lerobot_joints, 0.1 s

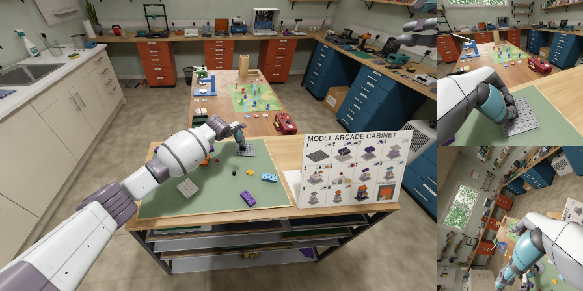R joints 26 60 37 136 -111 83 -55, 520 -417 616, 72 69 -12, 61 -70 -38, 119, tips 21 -14 152, 30 130 154, 6 130 155. L joints 62 12 -59 77 35 -52 58, 802 -179 61, -3 -48 -88, -99 11 -3, 1, tips 22 -42 151, 24 -73 152, 9 -54 91. Torso joints 546. Camera 140 -6 671, 72 -5 -69, -7 -100 0
{"right_j1.pos": 25.6, "right_j2.pos": 60.1, "right_j3.pos": 37.3, "right_j4.pos": 136.0, "right_j5.pos": -111.0, "right_j6.pos": 82.7, "right_j7.pos": -54.6, "right_grip.pos": 100, "right_thumb_x.pos": 21.3, "right_thumb_y.pos": -13.6, "right_thumb_z.pos": 151.9, "right_index_x.pos": 30.0, "right_index_y.pos": 129.6, "right_index_z.pos": 153.6, "right_middle_x.pos": 5.7, "right_middle_y.pos": 130.2, "right_middle_z.pos": 154.5, "left_j1.pos": 61.8, "left_j2.pos": 12.3, "left_j3.pos": -58.9, "left_j4.pos": 77.4, "left_j5.pos": 35.0, "left_j6.pos": -52.2, "left_j7.pos": 57.6, "left_grip.pos": 1, "left_thumb_x.pos": 22.0, "left_thumb_y.pos": -42.2, "left_thumb_z.pos": 150.7, "left_index_x.pos": 24.4, "left_index_y.pos": -73.3, "left_index_z.pos": 151.6, "left_middle_x.pos": 8.9, "left_middle_y.pos": -54.2, "left_middle_z.pos": 90.5, "t1.pos": 546.5}

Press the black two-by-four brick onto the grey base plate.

{"right_j1.pos": 25.6, "right_j2.pos": 60.1, "right_j3.pos": 37.3, "right_j4.pos": 136.0, "right_j5.pos": -111.0, "right_j6.pos": 82.7, "right_j7.pos": -54.6, "right_grip.pos": 100, "right_thumb_x.pos": 21.2, "right_thumb_y.pos": -13.5, "right_thumb_z.pos": 151.9, "right_index_x.pos": 30.0, "right_index_y.pos": 129.5, "right_index_z.pos": 153.6, "right_middle_x.pos": 5.7, "right_middle_y.pos": 130.2, "right_middle_z.pos": 154.5, "left_j1.pos": 61.8, "left_j2.pos": 12.3, "left_j3.pos": -58.9, "left_j4.pos": 77.4, "left_j5.pos": 35.0, "left_j6.pos": -52.1, "left_j7.pos": 57.6, "left_grip.pos": 0, "left_thumb_x.pos": 24.4, "left_thumb_y.pos": -64.0, "left_thumb_z.pos": 142.6, "left_index_x.pos": 27.4, "left_index_y.pos": -53.3, "left_index_z.pos": 144.6, "left_middle_x.pos": 8.9, "left_middle_y.pos": -54.2, "left_middle_z.pos": 86.5, "t1.pos": 546.5}
